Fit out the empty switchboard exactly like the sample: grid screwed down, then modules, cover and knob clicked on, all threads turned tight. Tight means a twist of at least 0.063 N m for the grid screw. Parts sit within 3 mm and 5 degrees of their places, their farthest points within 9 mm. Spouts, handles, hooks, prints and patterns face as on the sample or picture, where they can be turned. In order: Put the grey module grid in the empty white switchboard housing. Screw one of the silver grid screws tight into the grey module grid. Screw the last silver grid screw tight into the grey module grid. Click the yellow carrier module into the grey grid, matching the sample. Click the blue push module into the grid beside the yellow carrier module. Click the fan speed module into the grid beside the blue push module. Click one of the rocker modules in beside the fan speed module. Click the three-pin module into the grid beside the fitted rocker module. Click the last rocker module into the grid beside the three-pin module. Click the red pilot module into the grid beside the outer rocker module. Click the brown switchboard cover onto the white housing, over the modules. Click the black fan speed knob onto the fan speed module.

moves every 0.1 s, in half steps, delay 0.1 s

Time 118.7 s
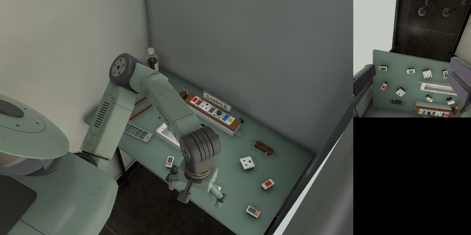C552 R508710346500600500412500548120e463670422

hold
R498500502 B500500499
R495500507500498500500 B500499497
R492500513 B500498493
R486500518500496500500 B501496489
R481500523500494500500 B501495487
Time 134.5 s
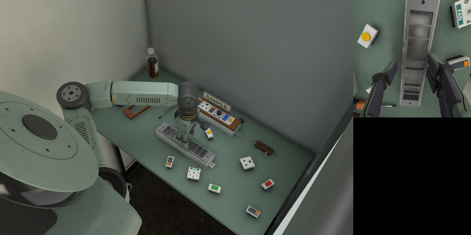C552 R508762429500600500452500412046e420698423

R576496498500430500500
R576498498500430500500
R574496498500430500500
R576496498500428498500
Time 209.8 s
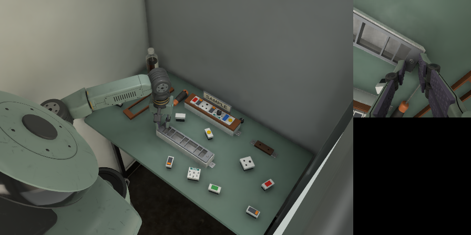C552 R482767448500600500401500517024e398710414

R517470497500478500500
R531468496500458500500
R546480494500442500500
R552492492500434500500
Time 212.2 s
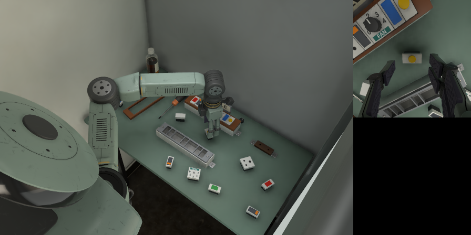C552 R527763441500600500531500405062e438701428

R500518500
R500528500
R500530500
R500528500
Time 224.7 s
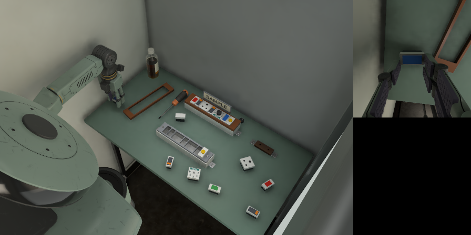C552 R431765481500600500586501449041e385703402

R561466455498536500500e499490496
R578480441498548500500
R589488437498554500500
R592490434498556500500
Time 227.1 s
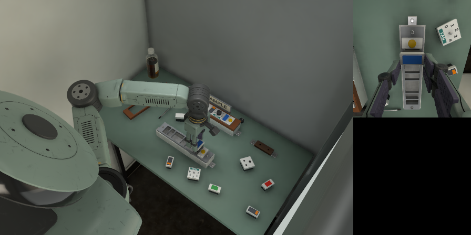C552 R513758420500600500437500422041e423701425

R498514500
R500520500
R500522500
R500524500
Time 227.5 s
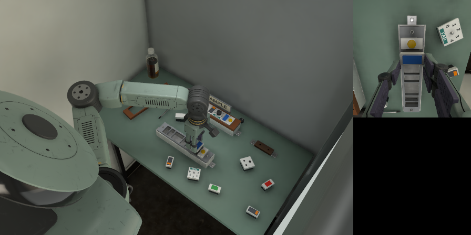C552 R513760420500600500437500422041e423702425

R500524500
R500524500
R500532500
R500528500
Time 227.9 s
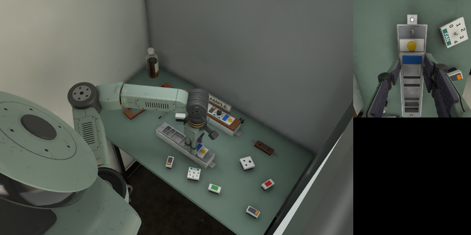C552 R513765420501600500437500422041e423704425

R500530500
R500534500
R500536500
hold
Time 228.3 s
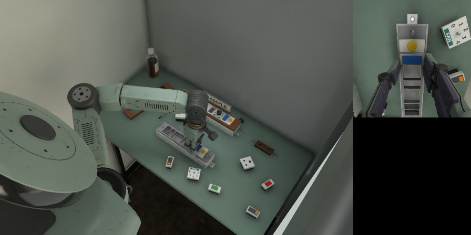C552 R513766420501600500437501422042e422705425

hold
R500520500
R500512500
R500506500
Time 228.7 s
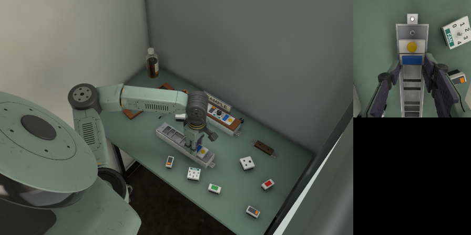C552 R513766420501600500437501422041e422705425

R500500500
R500498500
R500498500500500502516
hold
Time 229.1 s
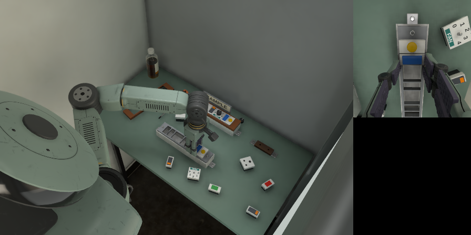C552 R513766420500600500437500422043e423705425

hold
hold
hold
hold
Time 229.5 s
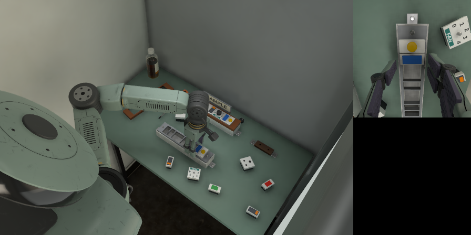C552 R513766420500600500437500422057e423704425

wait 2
R500492500
R500484498
R498474487500494500500
R497468471500484500504
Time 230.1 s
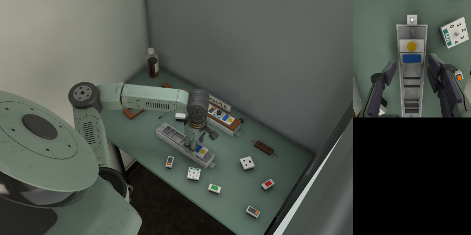C552 R513763419500600500439500421057e423703425

R495476450500472500500
R495488432500462500500
R494494424500458500500
R494498426500460500500
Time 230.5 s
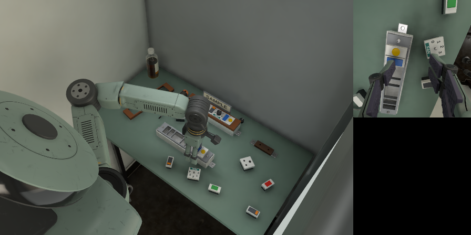C552 R512759408500600500457500410061e423699424

R493508440498466500500
R495518460498478502500
R498522479498488502500
R501518494
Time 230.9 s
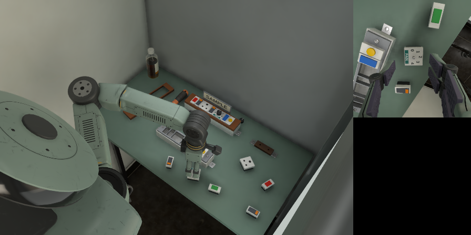C552 R511762396500600500479500402061e425696424

R500512498
R500504500
hold
hold
R500510500
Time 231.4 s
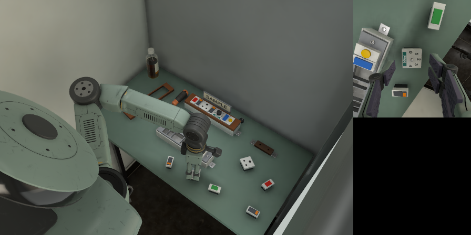C552 R511763395500600500479499402061e425697425

R500520500
R500526500
R500530500
R500528500
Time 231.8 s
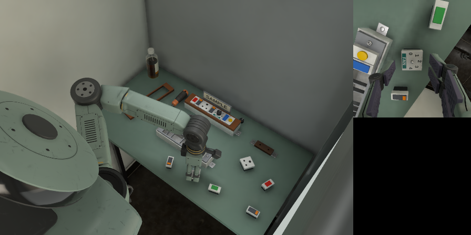C552 R511768396500600500479499402061e426700425

R500522500
R500512500
hold
hold
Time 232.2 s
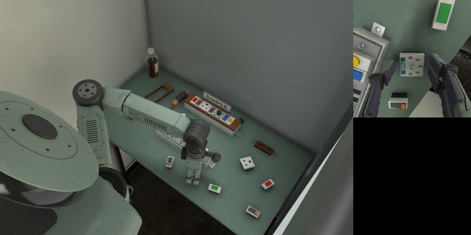C552 R511772396500600499479499402061e426701425

R500498500502500500469
hold
R500500500
hold
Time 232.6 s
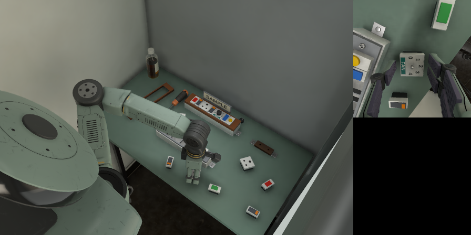C552 R511772395499600500479500402055e426701426

hold
hold
hold
hold
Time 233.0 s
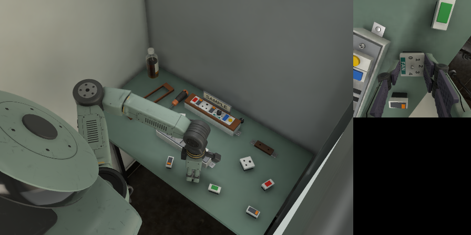C552 R511772396499600500479500402042e426701426

hold
hold
R500490500
R500478500
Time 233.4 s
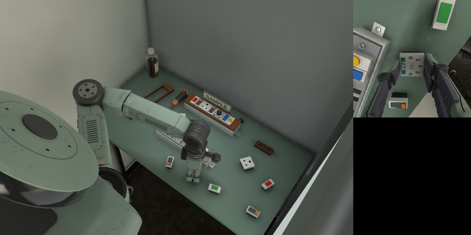C552 R511772395499600500479500402042e426700425

R500456502500498500500
R499440504498490500500
R500440510498468500500e489474492
R499452518500448500500e492474490
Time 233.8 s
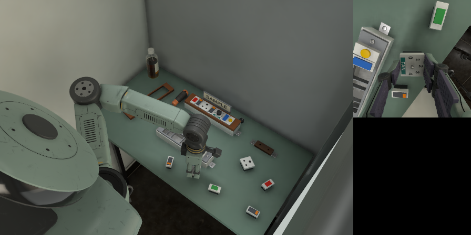C552 R511761396500600500485500401042e425695424

R499468524500436500500
R499482526500432500500
R499492526500430500500
R498496524502430500500
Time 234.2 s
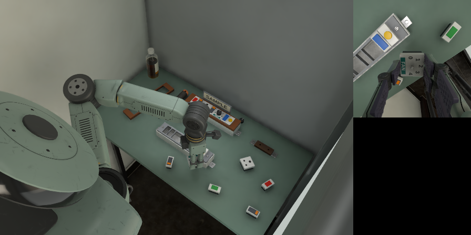C552 R511755401500600500534500406042e422690422

R497498526502430500500
R497496526500430500500
R497498526500430500500
R499498526500430500500
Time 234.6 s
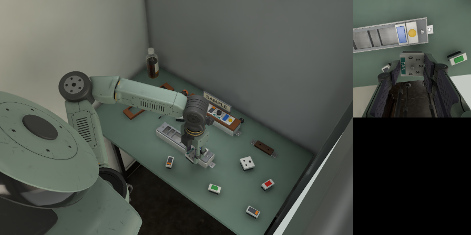C552 R510754407500600500577500436042e421684420

R499496524500430500500e494504501
R497496526500430500500e495520505
R497498526502430500500e494506501
R499498526502428500500
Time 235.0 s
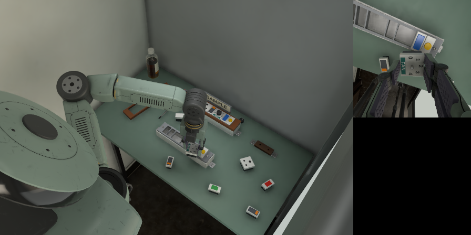C552 R510754412500600499598500478042e420686420

R499496526500430500500
R498496524500430500500e493514503
R497496526500430500500e495520505
R499500526500430500500e498500500
